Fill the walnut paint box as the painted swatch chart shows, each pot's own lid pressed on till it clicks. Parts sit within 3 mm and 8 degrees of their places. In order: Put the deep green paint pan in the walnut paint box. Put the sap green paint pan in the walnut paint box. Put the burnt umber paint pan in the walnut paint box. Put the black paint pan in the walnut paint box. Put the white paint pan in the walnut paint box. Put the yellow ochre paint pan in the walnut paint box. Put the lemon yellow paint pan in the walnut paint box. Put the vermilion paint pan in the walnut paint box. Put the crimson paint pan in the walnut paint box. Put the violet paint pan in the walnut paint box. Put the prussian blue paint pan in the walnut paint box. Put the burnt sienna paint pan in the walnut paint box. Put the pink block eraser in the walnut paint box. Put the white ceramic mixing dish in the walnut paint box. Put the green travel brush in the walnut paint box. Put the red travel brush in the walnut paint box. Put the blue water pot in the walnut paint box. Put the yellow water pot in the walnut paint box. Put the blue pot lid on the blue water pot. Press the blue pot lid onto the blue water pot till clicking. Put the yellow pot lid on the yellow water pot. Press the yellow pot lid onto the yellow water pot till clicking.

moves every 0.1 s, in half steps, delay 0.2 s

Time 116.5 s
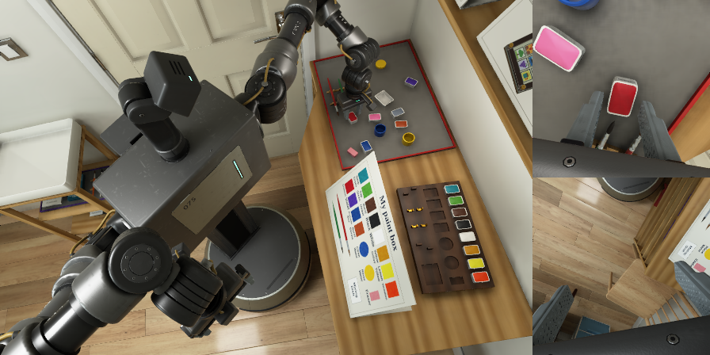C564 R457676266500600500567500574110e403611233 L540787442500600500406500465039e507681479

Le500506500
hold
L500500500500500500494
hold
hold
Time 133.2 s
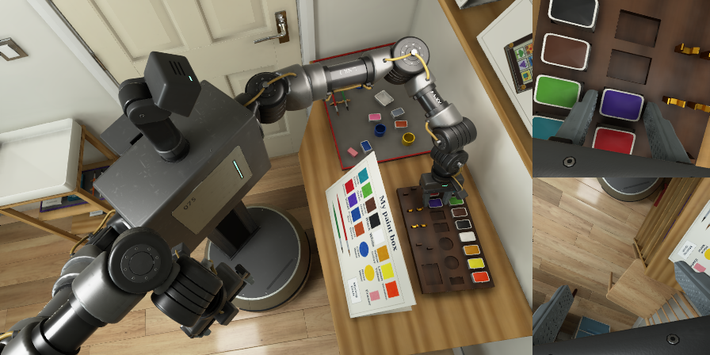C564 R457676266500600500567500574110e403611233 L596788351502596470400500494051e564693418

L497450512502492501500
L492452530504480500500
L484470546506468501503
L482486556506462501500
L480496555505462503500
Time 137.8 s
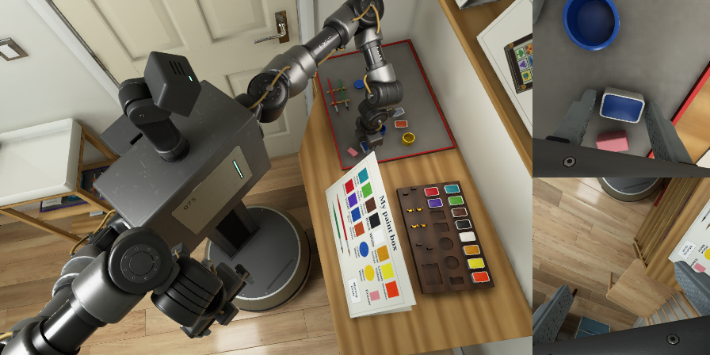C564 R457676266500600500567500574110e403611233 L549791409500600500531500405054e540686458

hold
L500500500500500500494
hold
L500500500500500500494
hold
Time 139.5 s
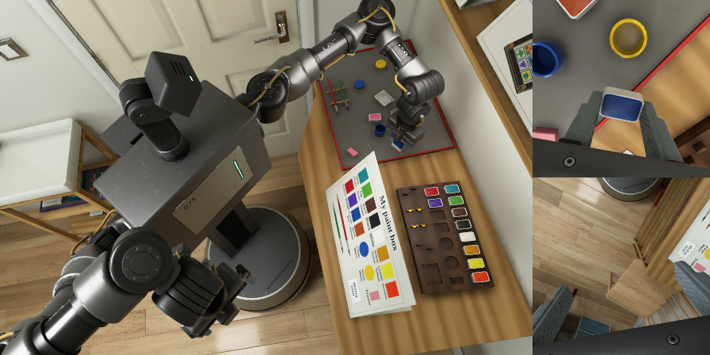C564 R457676266500600500567500574110e403611233 L576778401499600500562500422041e548686449

L558498435500462500500
L549500431501462498500
L541500424501462498500
L533500418500460500500
L527500413500460500500
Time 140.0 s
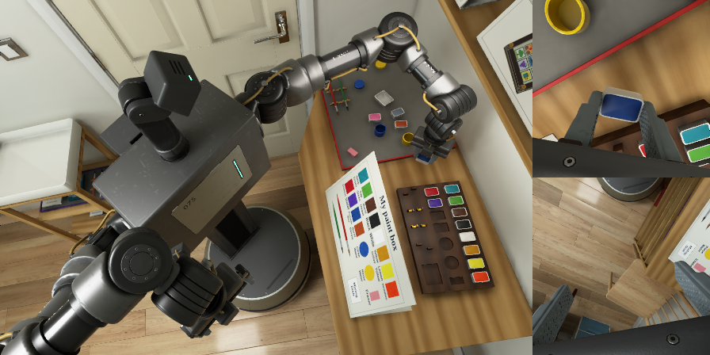C564 R457676266500600500567500574110e403611233 L592778385500600500585500448041e560687431

L518500409501462498500e525498417
L509500404501462498500e523484411
L502498396500462500500e520484405
L495498395500462500500e512486406
L489504404500468500500e505492416
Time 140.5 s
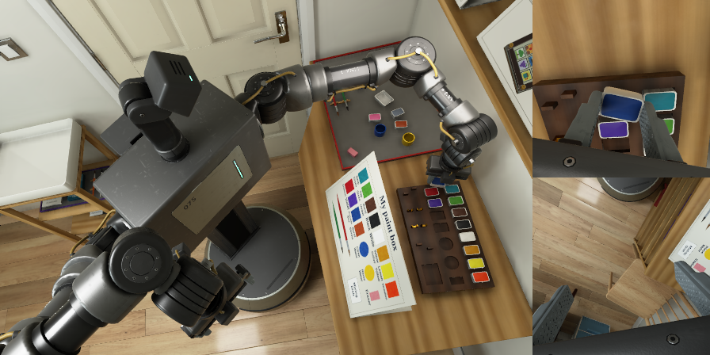C564 R457676266500600500567500574110e403611233 L598778363500600500598500480041e567688409

L488510419498474499500e506502427
L491526451498484499500
L497534483
L500526500500498500500
hold
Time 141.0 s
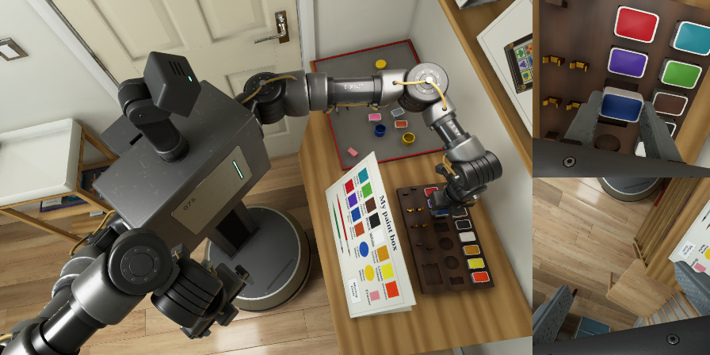C564 R457676265500600500567500574110e403611233 L596780341500600500600500506041e569687389

hold
hold
hold
hold
L499510502
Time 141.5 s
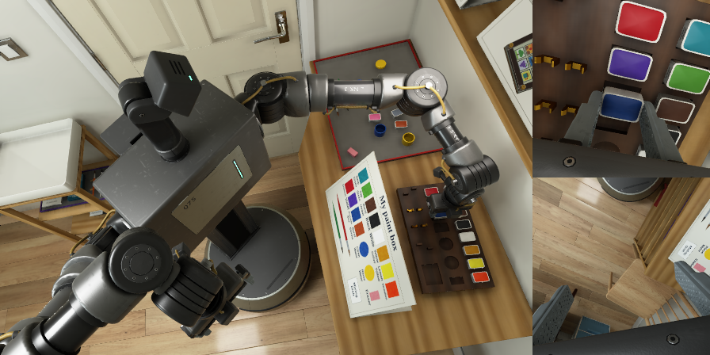C564 R457676266500600500567500574110e403611233 L596784341500600500600500507041e569689389

L496518503500502500500
L496524503
L498520499
L500514500
hold
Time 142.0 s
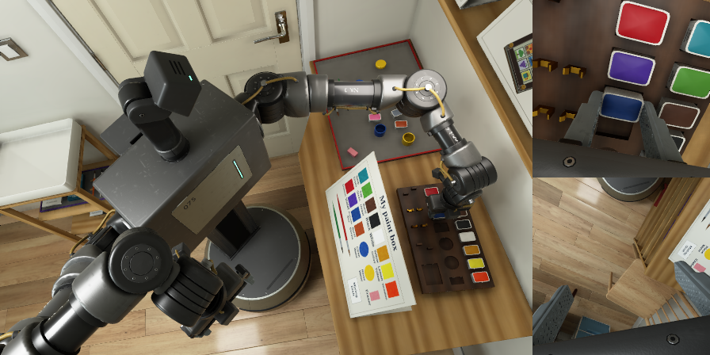C564 R457676266500600500567500574110e403611233 L596787341500600500600500506041e569691388

hold
L500502500500500500510
hold
hold
hold
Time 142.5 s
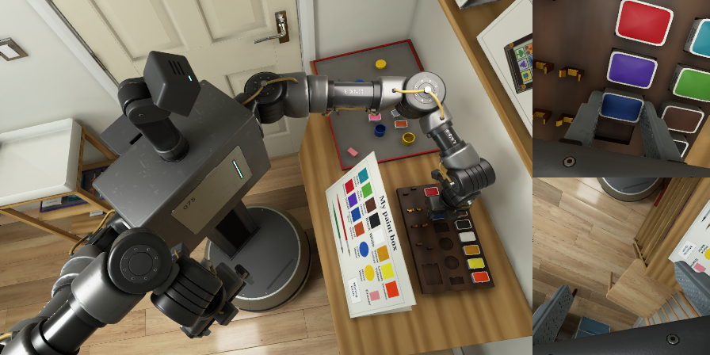C564 R457676266500600500567500574110e403611233 L596788341500600500600500506042e569692388

L499486502
L497460505
L496448527
L489456564500502500503
L486476593500504500500
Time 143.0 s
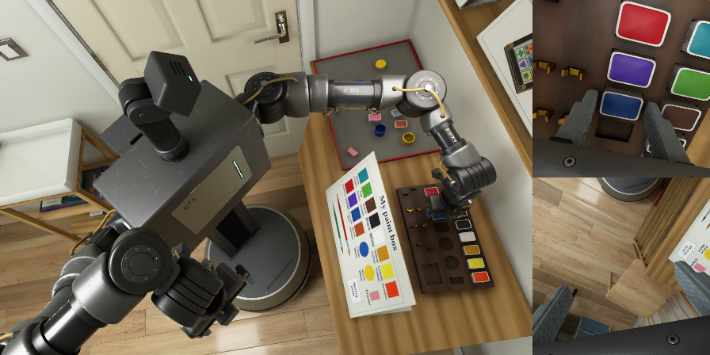C564 R457676266500600500567500574110e403611233 L596785341500600500600500506051e569690389

L482490609
L482498611499504502500e481488604
L482500609
L482500609500504500500
L481500608500504500500
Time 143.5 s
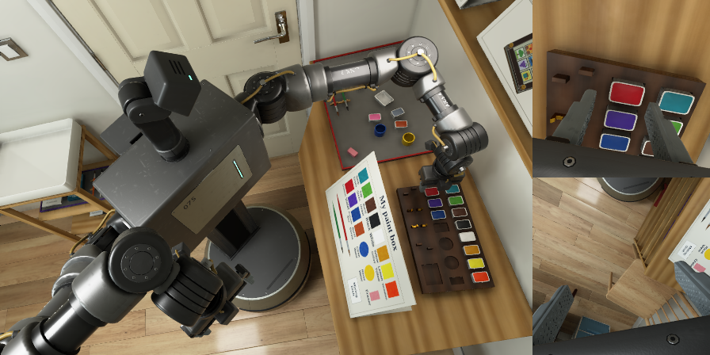C564 R457676266500600500567500574110e403611233 L593779363500600500600500504054e566686413

L480500610502504501500
L482500611502504501500
L482500609500504500500
L482500609500504500500
L482500611500504500500
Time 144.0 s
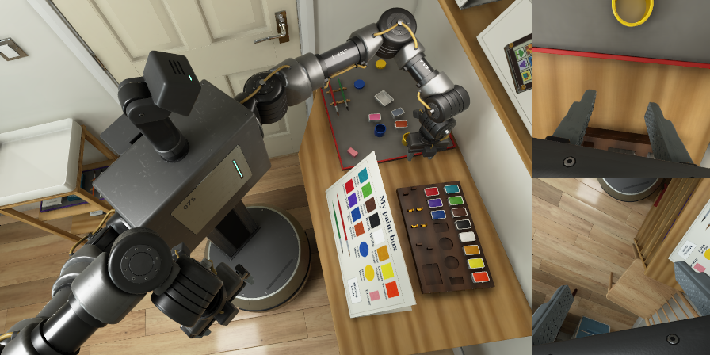C564 R457676266500600500567500574110e403611233 L588779391500600500600500500054e557685437

L482498611
L483500603500502500500
L485500595502504501500
L488508570
L493520537
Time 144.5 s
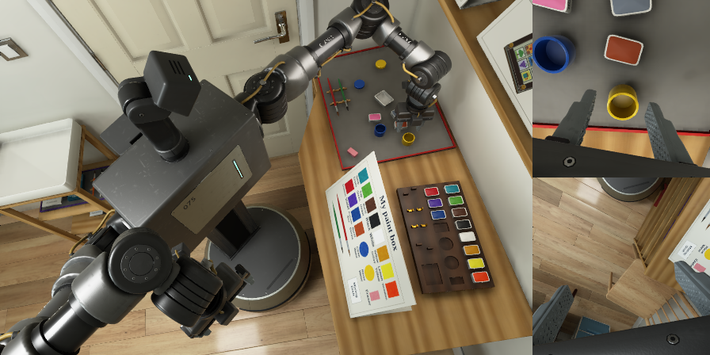C564 R457676266500600500567500574110e403611233 L583779419500600499600500497054e542684456

L497524512500500500500
hold
L500504500
hold
hold
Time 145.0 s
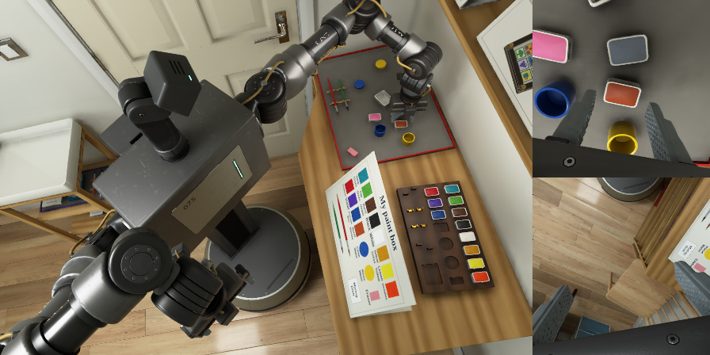C564 R457676266500600500567500574110e403611233 L582783429500600500600500496054e538684460

L501518498
L501534498
L501540498
L500532500
L500518500
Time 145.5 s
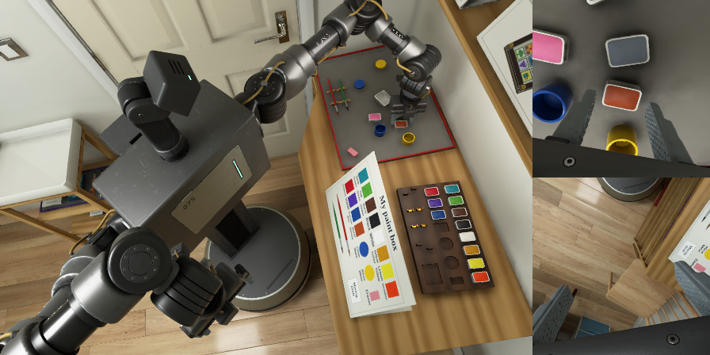C564 R457676266500600500567500574110e403611233 L582786429500600500600500496054e540685459

hold
hold
L500498500500500500494
hold
hold
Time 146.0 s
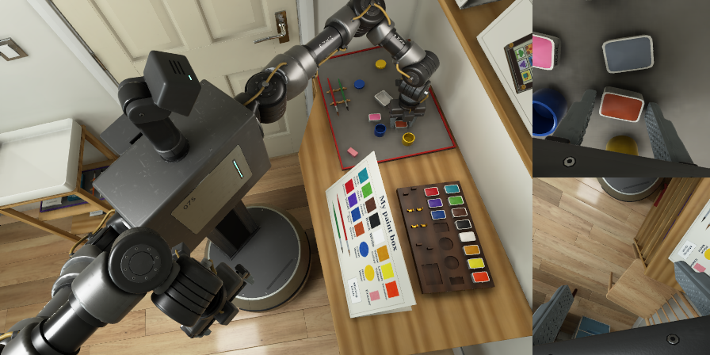C564 R457676266500600500567500574110e403611233 L582791429500600500600500496054e541686457

L500500500500500500494
hold
L500500500500500500494
hold
L500500500500500500494
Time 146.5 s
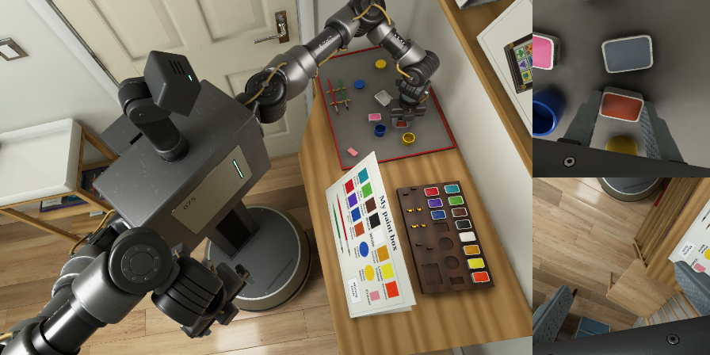C564 R457676266500600500567500574110e403611233 L582791429500600500600500496042e541686457

hold
hold
L499472497
L503446490
L516436463
L528446434500498500500
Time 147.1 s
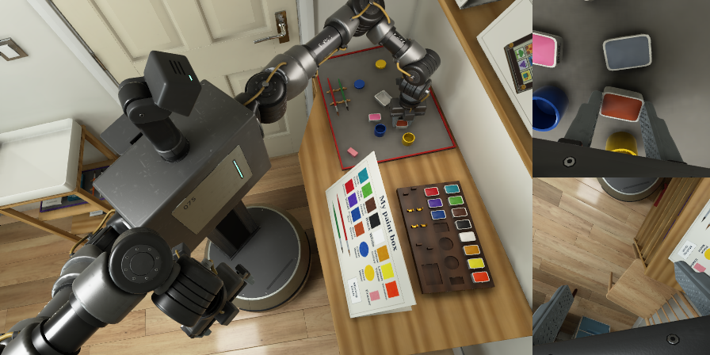C564 R457676266500600500567500574110e403611233 L582787429500600500600500496041e541685458

L537466405
L541486393500496500500
Re499500502 L538498390e564498418
L535500390500496500500
L531496391501496498500
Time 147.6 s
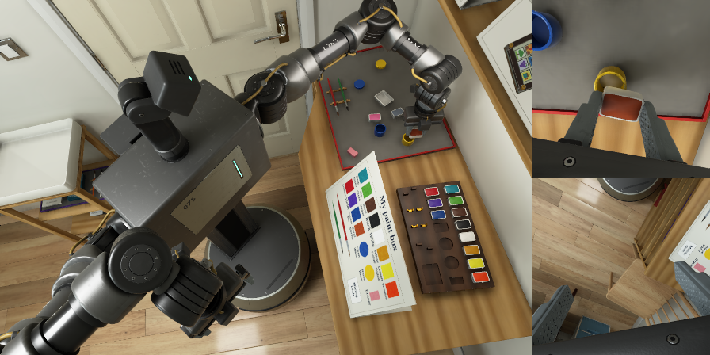C564 R457676266500600500567500574110e403611233 L590778409500600500600500498041e548685450

L523500389500496500500
L520500385500496500500
L518500384
L513500386500498500500e531498404
L509500386498496499500
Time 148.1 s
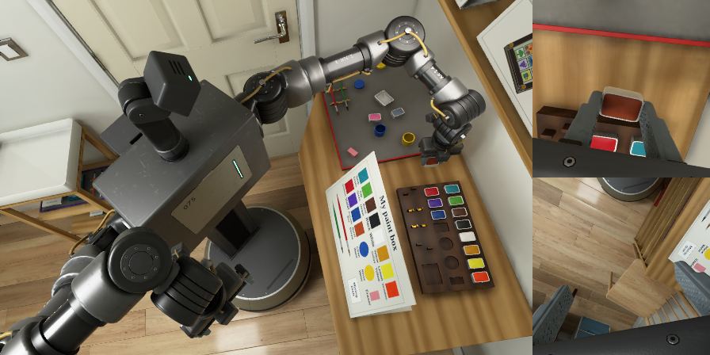C564 R457676266500600500567500574110e403611233 L597778380500600500600500501041e562685427

L505498389
L502498385501496498500
L498500386501496498500
L493502387
L491504400500498500500
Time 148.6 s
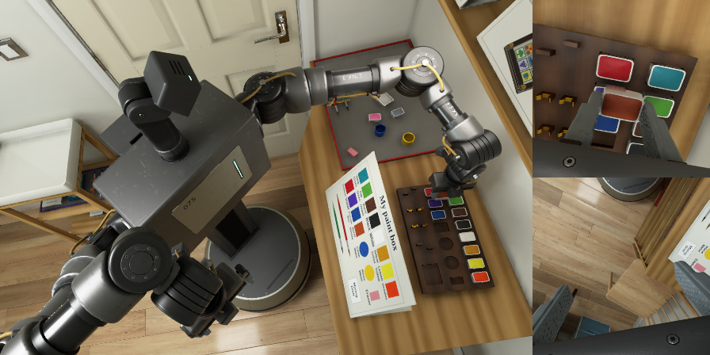C564 R457676266500600500567500574110e403611233 L599778351500600500600500504041e568686401

L490510415500498500500
L493524450
L498534481
L502526501
L502510501
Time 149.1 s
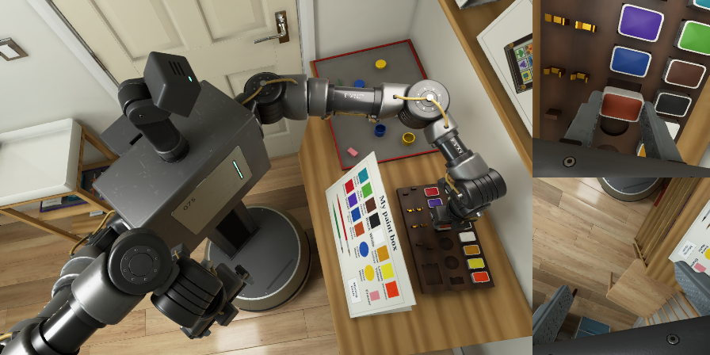C564 R457676265500600500567500574110e403611233 L597781331500600501600500506041e568689379

hold
hold
hold
hold
L499510502500498500500
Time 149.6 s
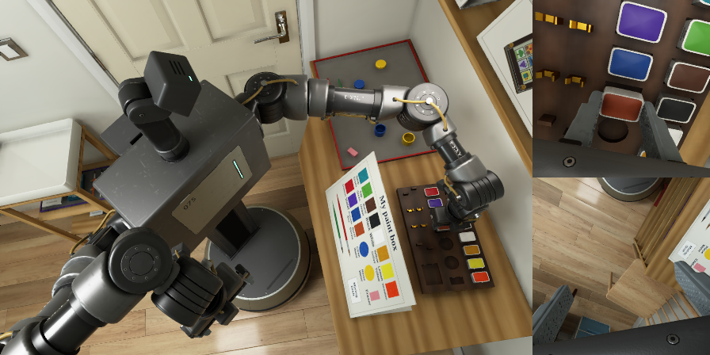C564 R457676266500600500567500574110e403611233 L597784331500600500600500506041e568691379

L499518502
L500524500500498500500
L501520498
hold
hold
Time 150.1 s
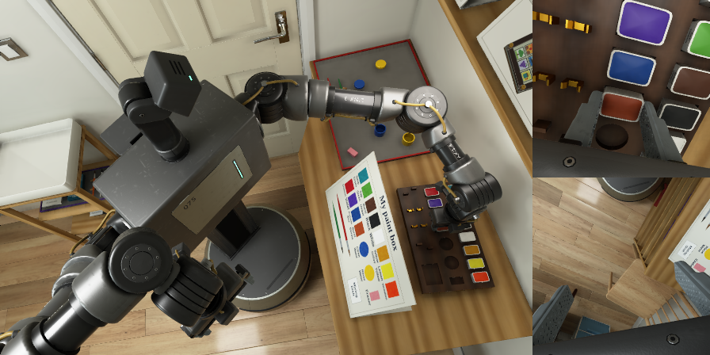C564 R457676266500600500567500574110e403611233 L597787331500600500600500507041e568693378

hold
L499502502500500500510
hold
hold
hold
L500496500
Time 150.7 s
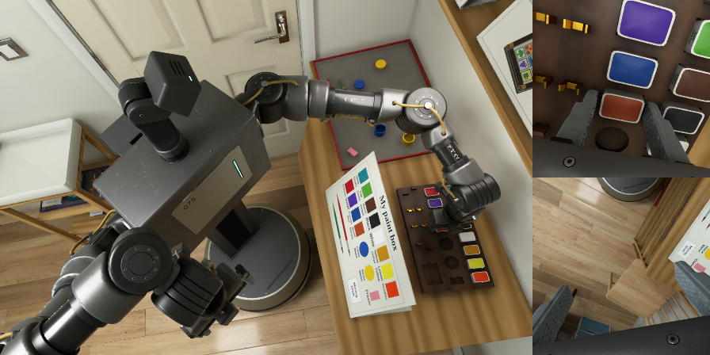C564 R457676266500600500567500574110e403611233 L597788331500600500600500507051e568694378

L499474502e504478506
L498452513497502501496e507462528
L493450546496512500500
L486466580493520501500
L477484602493524501500
L473494607490526502500
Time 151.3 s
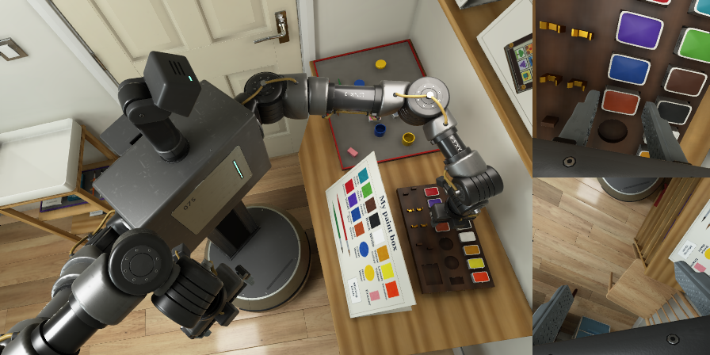C564 R457676265500600500568500574110e403611233 L596781334500600499600500504047e569688384

L465500608490528502500
L457500602490530502500
L449498600490530502500
L442498596492530503500
L435500593491530505500
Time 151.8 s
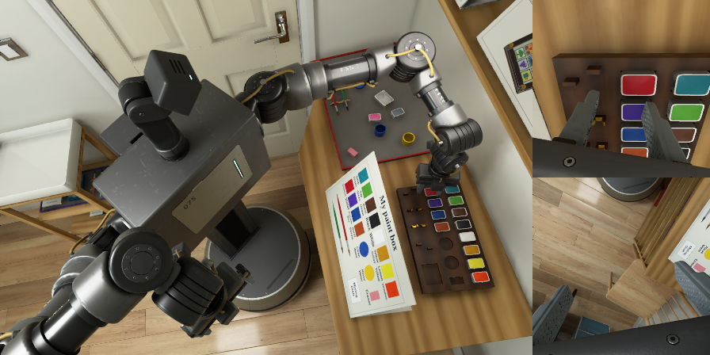C564 R457676266500600500567500574110e403611233 L589779361499600491598500481047e565686417

L429500588491530505500
L423500580490530506500
L418500573490530506500
L410500570492528507500
L406498565493528505500
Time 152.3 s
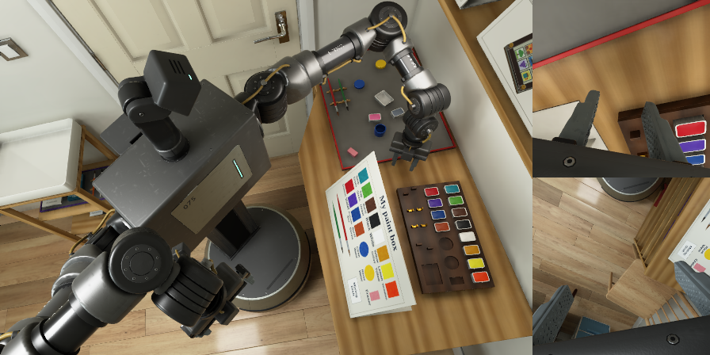C564 R457676266500600500567500574110e403611233 L572779384493598484589499455047e552686444

L403498557493528505500e435496564
L404498551493528505500e436500558
Re497502505 L405500545494524508500e440500551
Re503498495 L419502534495520506500e453498537
L448514519496512503500
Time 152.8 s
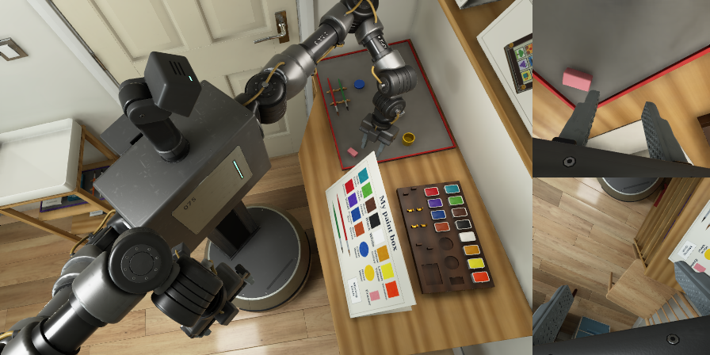C564 R457676266500600500567500574110e403611234 L548779400483597480575499434047e535685463

L476526508499506502500
L495522502
hold
hold
hold
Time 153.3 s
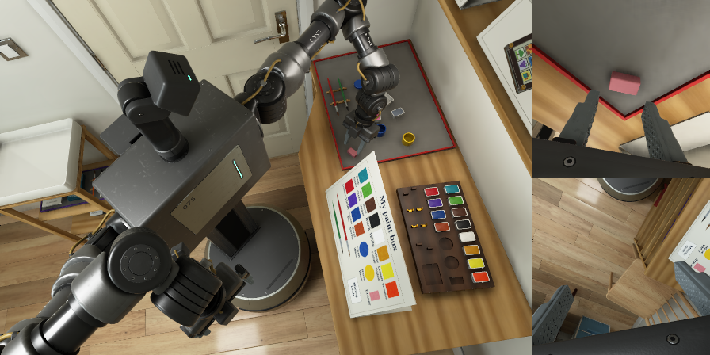C564 R457676266500600500567500574110e403611233 L536783405479596480568500427047e530684467

hold
L500500500
L502510501
L502526501
L500534500
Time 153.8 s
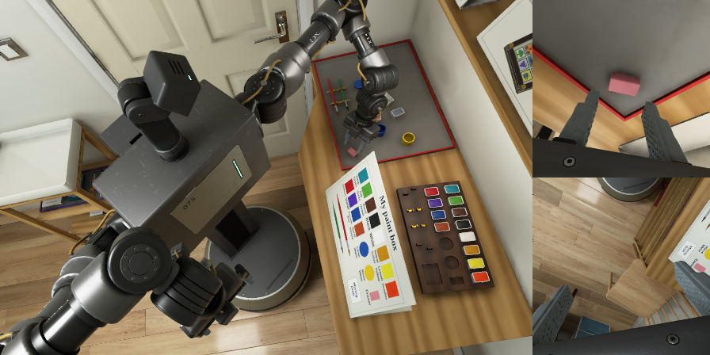C564 R457676266500600500567500574110e403611233 L536783405479596480568500427047e530684467

L500532500
L500522500
hold
L500502500
hold
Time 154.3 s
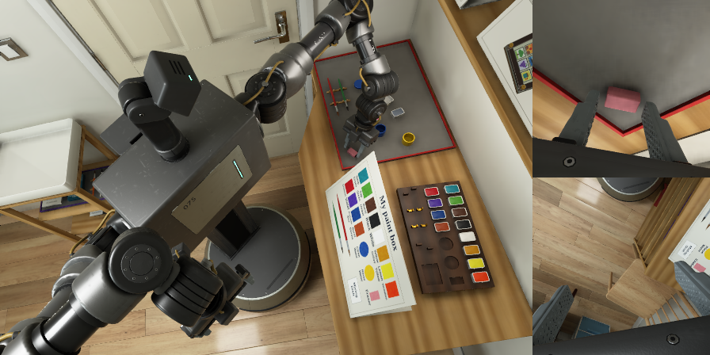C564 R457676266500600500567500574110e403611233 L536790405478596480568500427047e534685464

L500500500500500500494
hold
hold
L498500499500500500494
hold
L500500500500500500494
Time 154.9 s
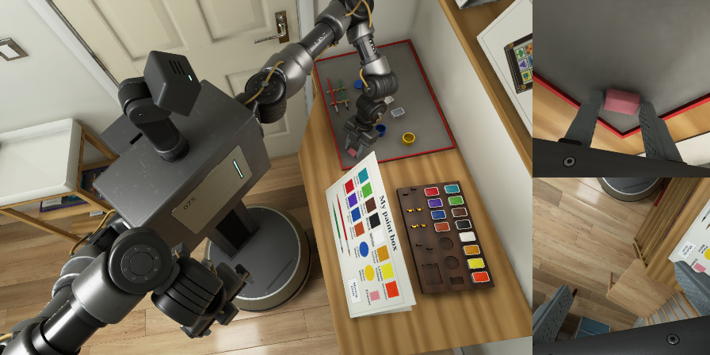C564 R457676266500600500567500574110e403611233 L536790405479596480568500427041e534685464

hold
hold
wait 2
L501474498
L508448493500498500500
L530438475500492500500
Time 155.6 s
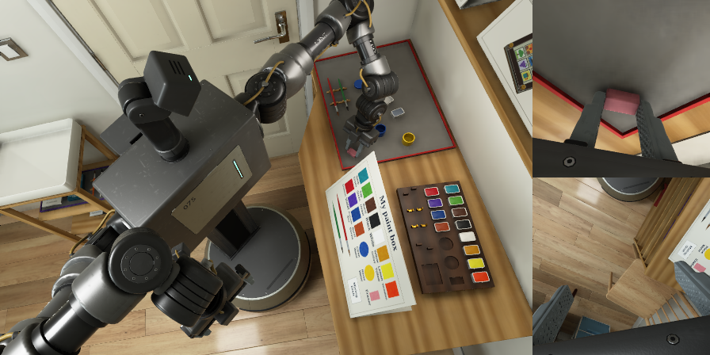C564 R457676266500600500567500574110e403611233 L536790405479596480568500427035e534685464

L556446454500488500500
L576466435500484500500
L585486426500480500500
L586500419500478500500
L580500419500478500500
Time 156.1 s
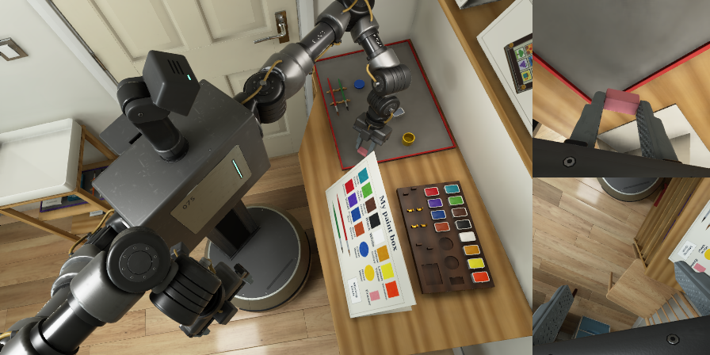C564 R457675266500600500567500574110e403611233 L546778397480596478574499432035e537684462

L574500416500478500500
L573498413500478500500e557500423
L570500412500478500500e555498418
L570498407499478497500
L562500404501478498500
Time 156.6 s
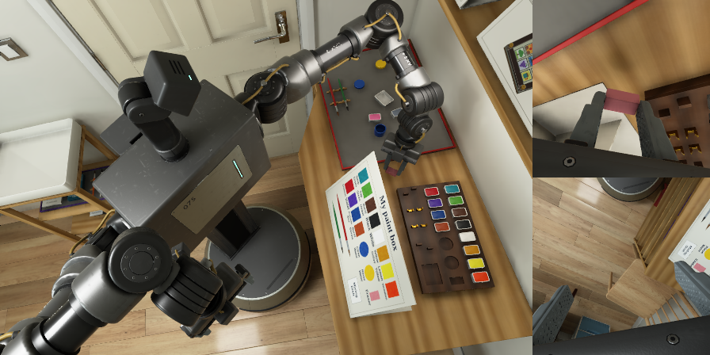C564 R457676266500600500567500574110e403611233 L566778376484595475585501448035e553686443

L557500405501478498500
L555500400500478500500
L551500400498478499500
L547500394499478497500e524504405
L544498397501478498500e519502402
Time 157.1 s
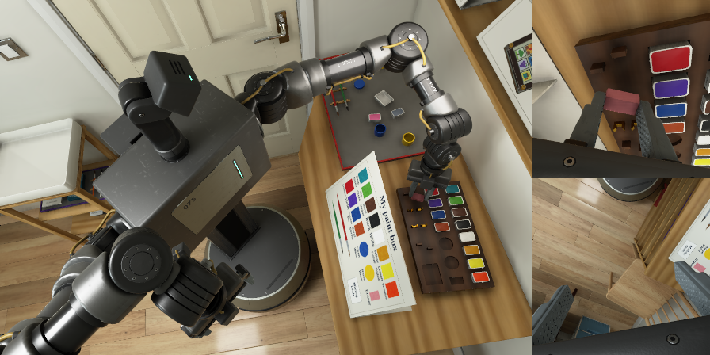C564 R457676266500600500567500574110e403611233 L583778351489596472594501466035e564687421

L539498392501478498500e515506396
L535500392500478500500e510508393
L529500390498478499500
L527498391499478497500
L521500392501480498500
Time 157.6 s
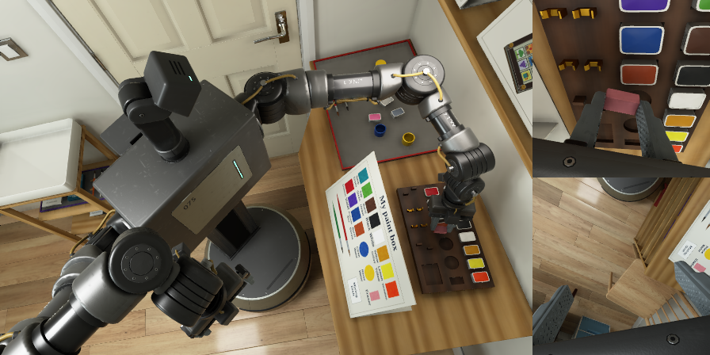C564 R457676266500600500567500574110e403611233 L593778324495596471599501484035e569689394

L519500392500480500500
L513504400500482500500
L510510416501484498500
L504522451499490497500
L502532481
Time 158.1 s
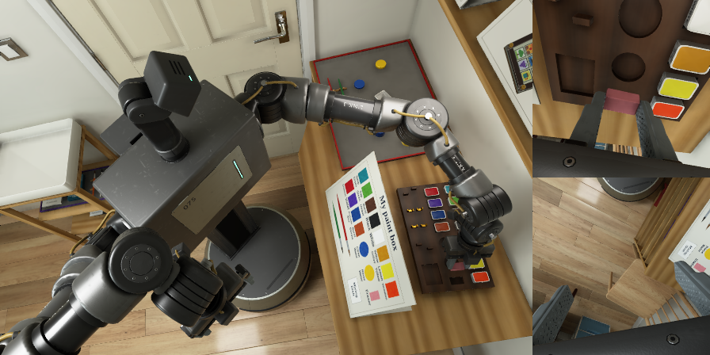C564 R457676266500600500567500574110e403611233 L599778296500596470600501502035e565692365

L502524501
L500510504500500500500
hold
hold
hold
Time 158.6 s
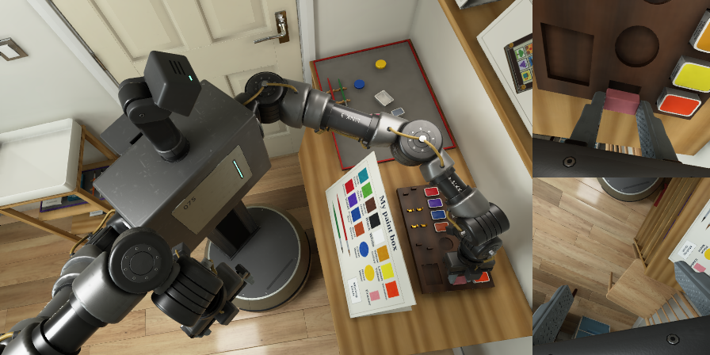C564 R457676266500600500567500574110e403611233 L600783290502595470600500507035e562696357

L500500500
L502504501493500497500
L504510502479500488500
L505512504477500484500
L502510505483500489500
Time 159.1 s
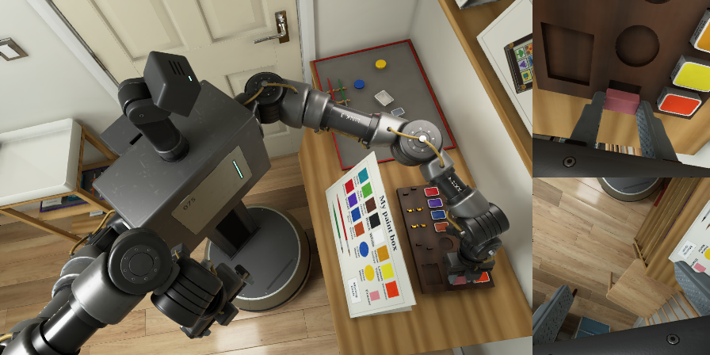C564 R457676266500600500567500574110e403611233 L599783290503595469600499507035e562696358

L498506504
L494504504
L492504503504500502500
L495506502510500507500
L498510499517502511500
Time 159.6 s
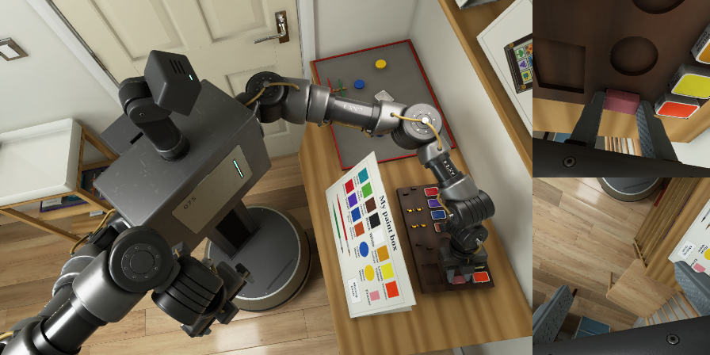C564 R457676266500600500567500574110e403611233 L600785291510590458599492507035e565700371

L501514498520502514500
L502510496517500511500
hold
hold
hold
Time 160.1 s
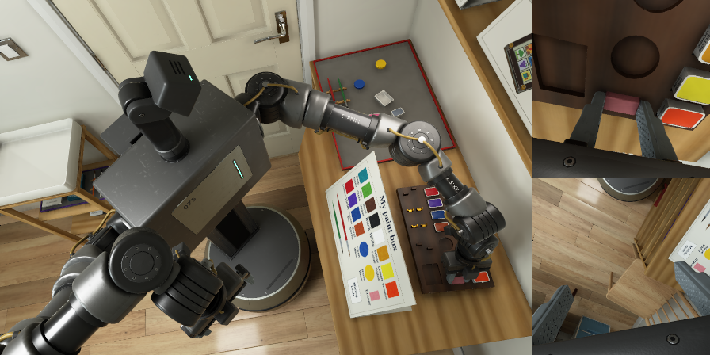C564 R457676266500600500567500574110e403611233 L600787290502595469600500506035e561699356

hold
L500502500500500500510
L500502500
hold
hold
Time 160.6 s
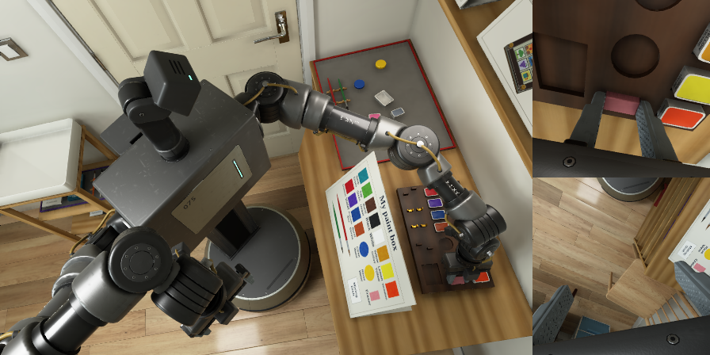C564 R457676266500600500567500574110e403611233 L600787290502595470600500506035e561699355

L500484504
L500458509
L499446533500496500512e527456555
L498460572502494501500
L499478608504492502500
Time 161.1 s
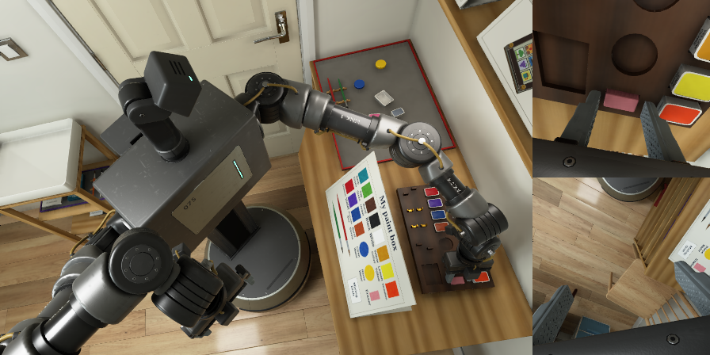C564 R457676266500600500567500574110e403611233 L600784291502595470600500507045e562697358

L499492622504490502500
L497498621502490501500
L494500622504490502500
L492500621504490502500
L491500620504490500500
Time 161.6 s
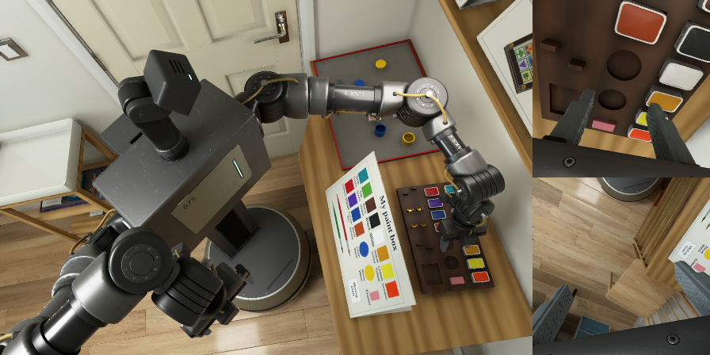C564 R457676266500600500567500574110e403611233 L600778316504596472599500514057e569691385

L489502619504490502500
L489500619504490502500e479486603
L487500618502490501500
L485500617502490501500
L483500621504490502500
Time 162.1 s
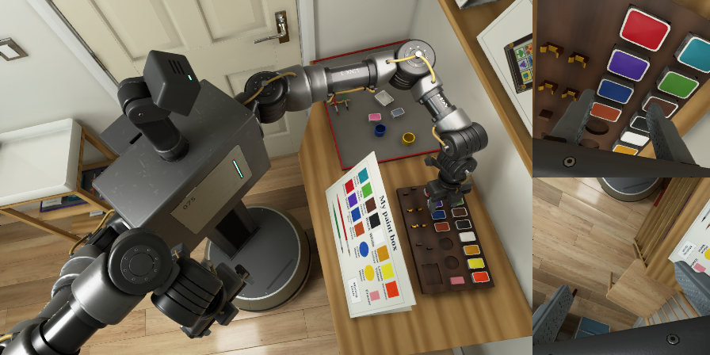C564 R457676266500600500567500574110e403611233 L597779347506597476597500523057e566689414

L482500618504490502500
L480500619504490502500
L478500618504490502500
L477500616504490502500
L475500619504490502500
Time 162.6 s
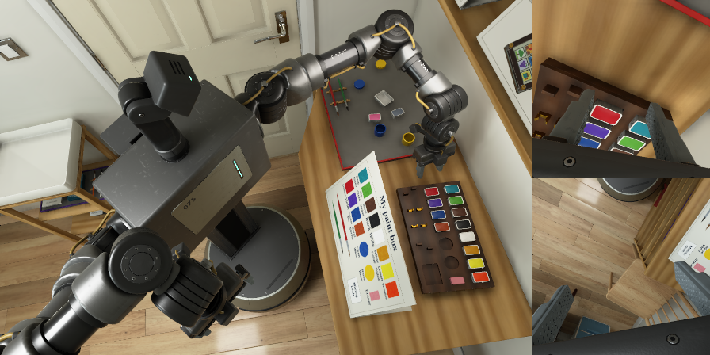C564 R457676266500600500567500574110e403611233 L593779377507597479595500532057e556687439

L475500619504490502500
L474500617504490502500
L470500617504490502500
L470500617502490501500e434490559
L467500618502490501500e433492556
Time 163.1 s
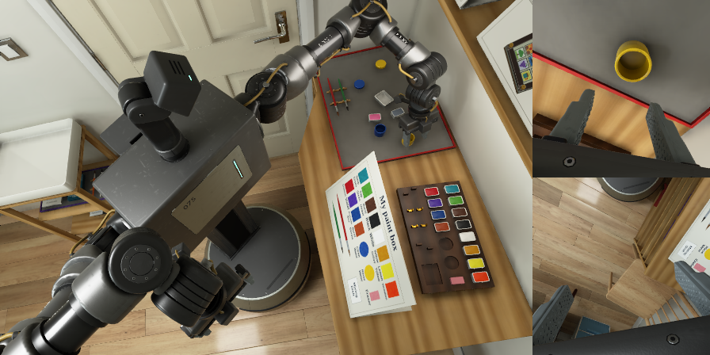C564 R457676266500600500567500574110e403611233 L587779407508598482592500540057e541684458

L465500617504490502500e434492548
L465500617504490502500e437488543
L465500614504490502500e440488537
L465498608504490502500e445488531
L467498600504492502500
